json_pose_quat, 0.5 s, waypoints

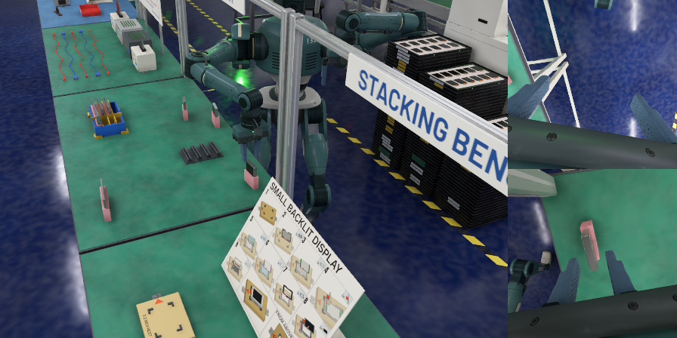R 564 -185 117, -1 -1 -100, 47 -88 0, 36. L 395 132 312, 0 0 -100, 0 100 0, 110. Base. Camera 1918 -216 960, -83 3 -55, 3 100 0
{"right": {"position": [0.564, -0.185, 0.117], "rotation": [0.002, 0.970, 0.243, -0.003], "gripper": 0.036}, "left": {"position": [0.395, 0.132, 0.312], "rotation": [0.000, -0.001, 1.000, 0.000], "gripper": 0.110}, "base": [0.000, 0.000, 0.000]}

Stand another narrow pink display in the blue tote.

{"right": {"position": [0.563, -0.182, 0.080], "rotation": [0.002, 0.970, 0.243, -0.002], "gripper": 0.025}}
